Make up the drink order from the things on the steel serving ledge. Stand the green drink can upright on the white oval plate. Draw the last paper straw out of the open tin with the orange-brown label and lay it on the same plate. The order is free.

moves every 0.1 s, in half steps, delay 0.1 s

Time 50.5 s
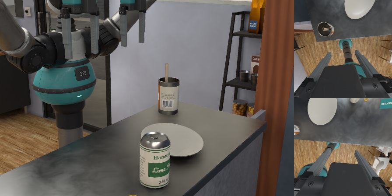C518 R459546474500600501442501419080e395505478 L488549537500600500442500418080e507504600

hold
R511508488497500497500
R529522469494500490500
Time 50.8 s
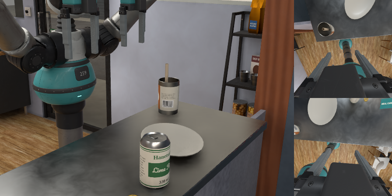C518 R460546473500600501442501419080e395505478 L488549537500600500442500418080e507504600

R549536446487498482500
R562546429483498478500
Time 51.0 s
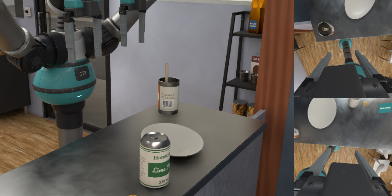C518 R464549469505600498442501419080e395505477 L488549537500600500442500418080e507504600

R568552423482498473500
R570552422482498473500
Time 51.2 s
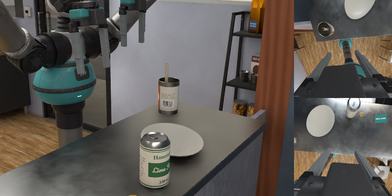C518 R471554461513599491442500418080e396507475 L488549537500600500442500418080e507504600

R570552422482498473500
R571550421480498472500
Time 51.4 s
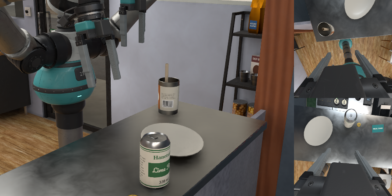C518 R478560453523596485443500418080e398510472 L488549537500600500442500418080e507504600

R571550423480498472500
R571550423480498472500
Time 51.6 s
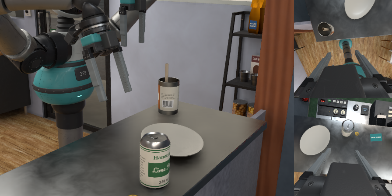C518 R486566445532592479444500417080e399513470 L488549537500600500442500418080e507504600

R561542433483498478500
R547532448487498482500
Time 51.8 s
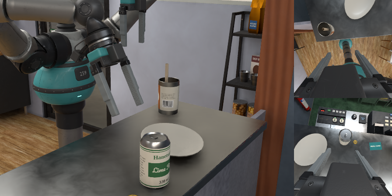C518 R494572435542586472445500417080e403517467 L488549537500600500442500418080e507504600

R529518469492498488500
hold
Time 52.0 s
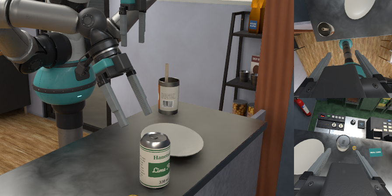C518 R497574432545584470445500416080e404518466 L488549537500600500442500418080e507504600

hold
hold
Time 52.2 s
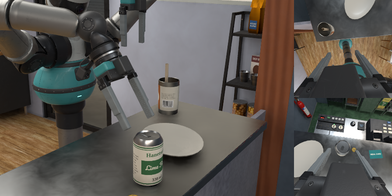C518 R498574431546583469445500416080e404519465 L488549537500600500442500418080e507504600

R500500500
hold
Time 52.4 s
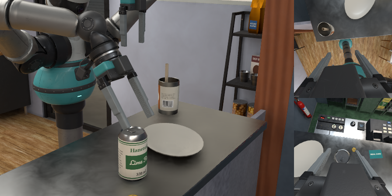C518 R498574431547583469445500416080e404519465 L488549537500600500442500418080e507504600

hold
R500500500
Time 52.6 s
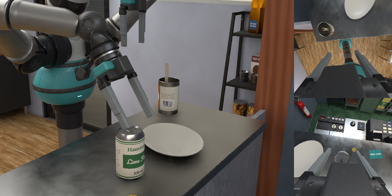C518 R498574431547583469445500416080e404519465 L488549537500600500442500418080e507504600

hold
hold
R487502506496500496500
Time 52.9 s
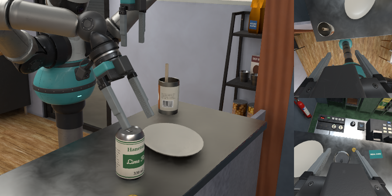C518 R498574431547583469445500416080e404519465 L488549537500600500442500418080e507504600

R466504519494500490500e444512497
R446510532490500482500e412526495
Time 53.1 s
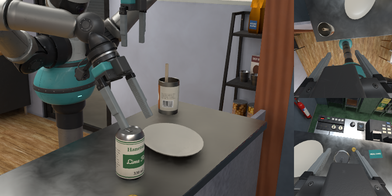C518 R496575432548581468445499416080e402519465 L489549537500600500442500418080e507504600

R434516540486500478500e394548495
R463530528490500482500
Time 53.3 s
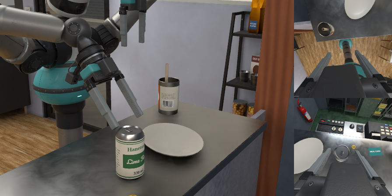C518 R489576436554576464445500416080e393522465 L488549537500600500442500418080e507504600

R510548499496500493500
R541558477
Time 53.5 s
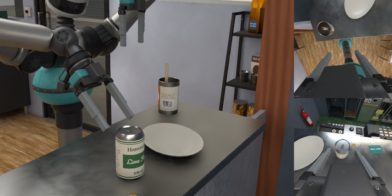C518 R486579438559572462445501416080e385527464 L488549537500600500442500418080e507504600

R549560470
R540548475
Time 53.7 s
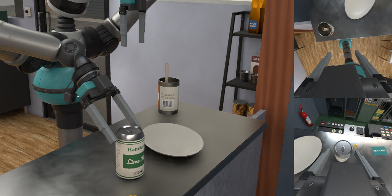C518 R493588435558572462445500417080e393527462 L489549537500600500442500418080e507504600

R527534482
R516520488
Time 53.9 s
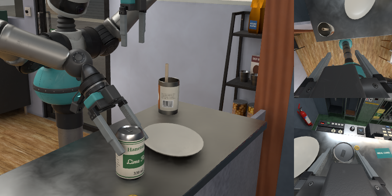C518 R495591433558572462445500417080e395527462 L488549537500600500442500418080e507504600

hold
hold
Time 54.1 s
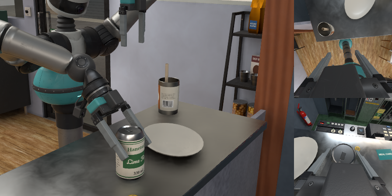C518 R497593432558572462445500417080e398527462 L488549537500600500442500418080e507504600

R499498501499500499478
hold
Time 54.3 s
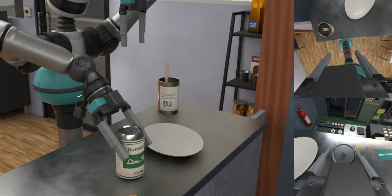C518 R497593432558572462445500417077e398527461 L488549537500600500442500418080e507504600

R500500500500500500500
hold
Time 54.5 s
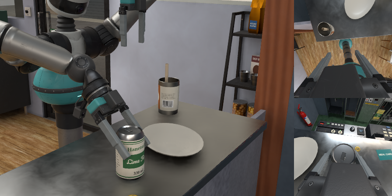C518 R497592432558572461445500417066e398527461 L488549537500600500442500418080e507504600

hold
hold
R503478503
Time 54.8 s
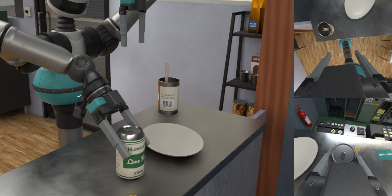C518 R497592432558572462445500417066e398527461 L488549537500600500442500418080e507504600

R507456507500498500490
R522446528500490500500
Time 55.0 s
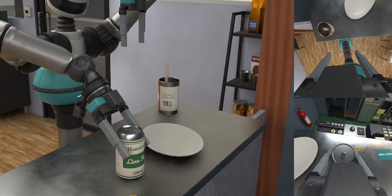C518 R497592432558572462445500417066e398527462 L488549537500600500442500418080e507504600

R534456553500480500500e512482508
R548472572500472500500e524488506
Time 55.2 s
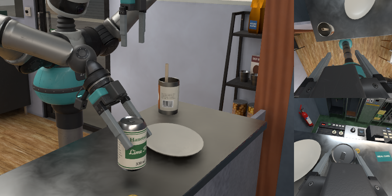C518 R499586434559572464447500415066e399524463 L488549537500600500442500418080e507504600

R557490583500468500500e535490504
R560498586500466500500
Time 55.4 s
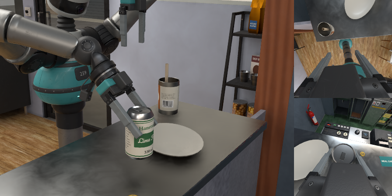C518 R503583442562572470456500410066e401523464 L488549537500600500442500418080e507504600

R559498587500466500500
R556498587500468500500
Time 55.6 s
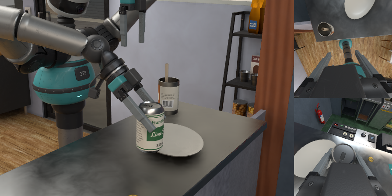C518 R510583451566572478468500405066e406521464 L488549537500600500442500418080e507504600

R556498584500468500500
R555502583500472500500
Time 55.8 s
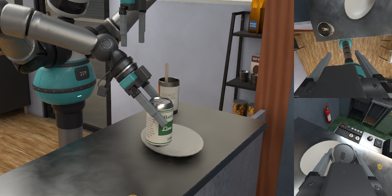C518 R516583460568572486479500402066e411520465 L488549537500600500442500418080e507504600

R552506577500478500500
R542508562500488500500e547502511
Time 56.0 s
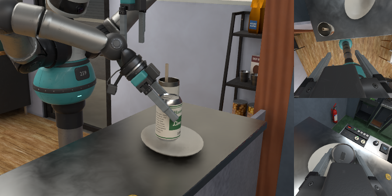C518 R522583469569572493490500400066e417520466 L488549537500600500442500418080e507504600

R527508543e531508505
R510504520
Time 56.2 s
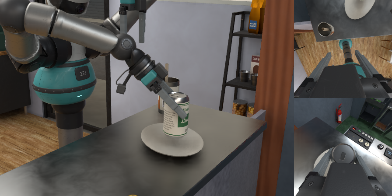C518 R528585477569573497495500400066e424520468 L488549537500600500442500418080e507504600

R502500506
hold
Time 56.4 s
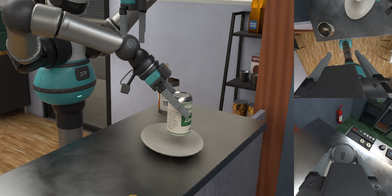C518 R529585479569572497495500400066e424520468 L488549537500600500442500418080e507504600

hold
hold
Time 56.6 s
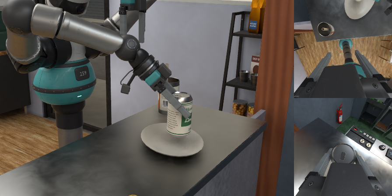C518 R529585479569572497495500400066e425520468 L488549537500600500442500418080e507504600

R501510499
R504524499
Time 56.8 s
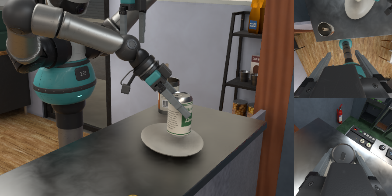C518 R529585479569572497495500400066e425520468 L488549537500600500442500418080e507504600

R504526502
R503518500 L501500501500498500460
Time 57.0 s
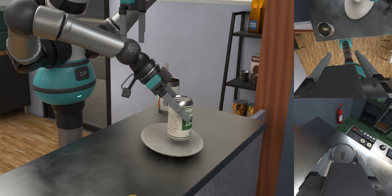C518 R530589479569572497495500400066e426521468 L488549537500600500442500418080e507504600

R500510500 L506504500500492494460
R500508500499498499515 L509510498502484487460
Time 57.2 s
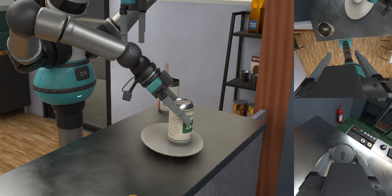C518 R530591479569572497495500400066e427522468 L489549537502600500444501417069e507504601

L514514495503478482460
L520516496503472479466
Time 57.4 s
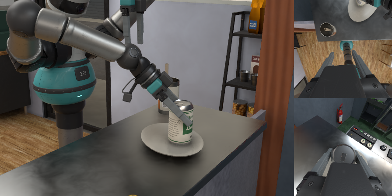C518 R530591479570572497496500400075e427522468 L490551536506600501449504414055e506503600

L521516497503470479500
L521516497504470478500
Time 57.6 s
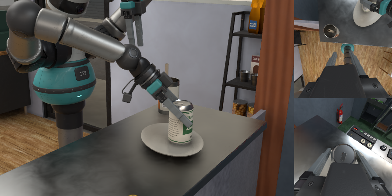C518 R530591479569572497496499400080e427522468 L492552536514599503459508409037e504501599

L521516497503470476500e473480481
R497498500 L521516497503468476500e471480480
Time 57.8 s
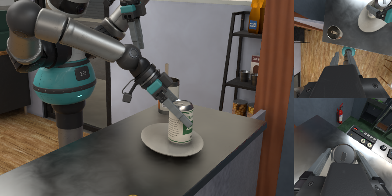C518 R530591479569572497496499400080e427522468 L495555536524597507473514405026e501499596

R484480500 L520516498501468477500e474484477
R469460501 L520516498504470478500e476486473
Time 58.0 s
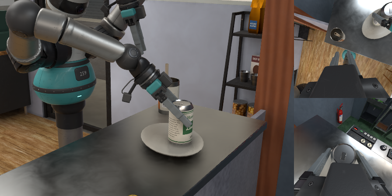C518 R529591479569572497496499400080e427522468 L497556535529595510483516403026e499498595

R452438503 L519516497504470478500
R441428499 L519514497503470476500
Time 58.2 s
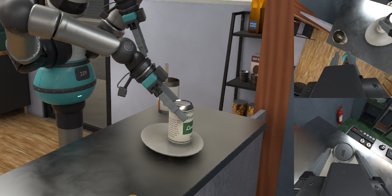C518 R525585479569572497496499400080e423520467 L499558535535592515496518402026e497496592

R433434482 L517514498503470476500
R429450462 L518514500503470479500
